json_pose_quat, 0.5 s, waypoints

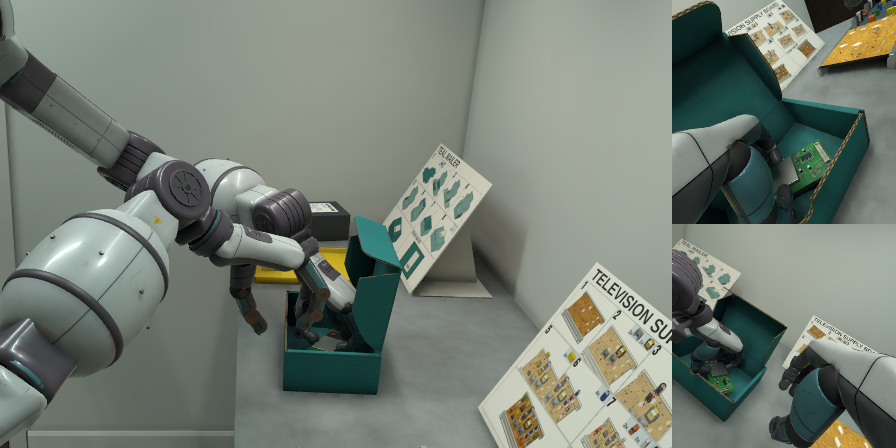R 539 -186 992, 23 9 -97, 97 -2 23, 43, tips 22 26 153, 30 89 155, 6 89 154. L 666 -13 839, 1 -1 -100, -78 62 -2, 20, tips 24 -30 133, 25 -85 135, 9 -56 79. Base. Camera 343 -1080 1439, 27 91 -31, 96 -26 8
{"right": {"position": [0.539, -0.186, 0.992], "rotation": [0.050, 0.707, 0.697, 0.112], "gripper": 0.043, "thumb": [0.022, 0.026, 0.153], "index": [0.030, 0.089, 0.155], "middle": [0.006, 0.089, 0.154]}, "left": {"position": [0.666, -0.013, 0.839], "rotation": [0.005, -0.434, 0.901, -0.007], "gripper": 0.020, "thumb": [0.024, -0.030, 0.133], "index": [0.025, -0.085, 0.135], "middle": [0.009, -0.056, 0.079]}, "base": [0.000, 0.000, 0.000]}

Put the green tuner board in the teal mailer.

{"right": {"rotation": [0.049, 0.707, 0.697, 0.111], "thumb": [0.022, 0.027, 0.153]}, "left": {"rotation": [0.005, -0.430, 0.903, -0.008], "gripper": 0.033, "thumb": [0.024, -0.021, 0.135], "index": [0.024, -0.096, 0.137], "middle": [0.009, -0.055, 0.087]}}
